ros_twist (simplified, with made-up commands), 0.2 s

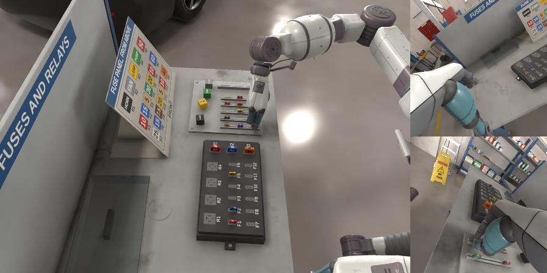R 584 -370 31, 3 9 -100, 26 96 10, 0, tips 21 47 153, 25 68 155, 9 55 81. L 501 247 288, 0 0 -100, -100 0 0, 119, tips 22 14 152, 30 -130 154, 6 -130 154. Camera 740 411 905, 1 -63 -77, -100 -4 1

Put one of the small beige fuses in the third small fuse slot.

right_twist: {linear: {x: 0.000, y: 0.000, z: 0.096}, angular: {x: 0.00, y: 0.00, z: 0.00}}
right_gripper: {position: 0.000}
right_thumb: {thumb_x: 0.000, thumb_y: 0.000, thumb_z: 0.000}
right_index: {index_x: 0.000, index_y: 0.000, index_z: 0.000}
right_middle: {middle_x: 0.000, middle_y: 0.000, middle_z: 0.000}
left_twist: {linear: {x: 0.000, y: 0.000, z: 0.000}, angular: {x: 0.00, y: 0.00, z: 0.00}}
left_gripper: {position: 0.119}
left_thumb: {thumb_x: 0.000, thumb_y: 0.000, thumb_z: 0.000}
left_index: {index_x: 0.000, index_y: 0.000, index_z: 0.000}
left_middle: {middle_x: 0.000, middle_y: 0.000, middle_z: 0.000}
